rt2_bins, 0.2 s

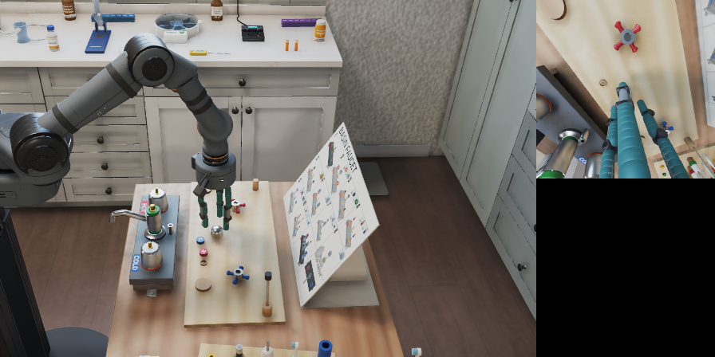R 527 11 64, 1 0 -100, 96 28 0, 48. Base. Camera 532 -1168 1093, 9 79 -60, 100 -8 4

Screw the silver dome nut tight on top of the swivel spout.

0 128 128 120 128 128 128 160 128 128 128
